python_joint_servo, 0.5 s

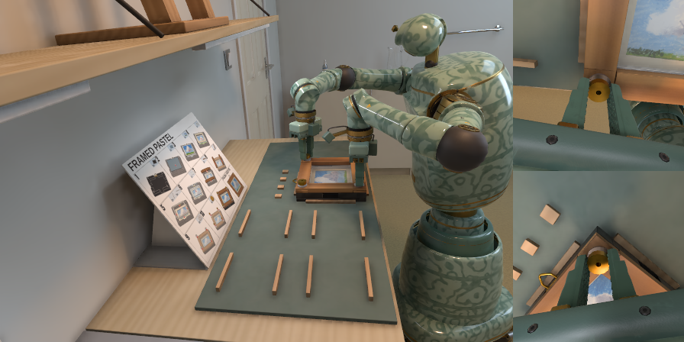R joints 116 -14 -94 58 -114 109 74, 532 125 72, 2 1 -100, -61 -79 -2, 22. L joints 126 80 -97 137 143 -120 -89, 370 323 72, -1 0 -100, -12 -99 0, 22. Torso joints 192. Base. Camera 434 1290 531, 21 -89 -40, -98 -19 -10
right.servo_j([2.028, -0.236, -1.633, 1.008, -1.981, 1.897, 1.289])
right.gripper.move(0.022)
left.servo_j([2.194, 1.404, -1.695, 2.387, 2.495, -2.089, -1.561])
left.gripper.move(0.022)
torso.move(0.192)
base.move(0.000, 0.000, 0.000)

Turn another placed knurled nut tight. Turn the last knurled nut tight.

right.servo_j([1.961, -0.234, -1.526, 1.006, -2.141, 1.986, 2.345])
right.gripper.move(0.013)
left.servo_j([2.052, 1.401, -1.549, 2.384, 2.505, -2.117, -2.704])
left.gripper.move(0.013)
base.move(0.000, 0.000, -0.001)
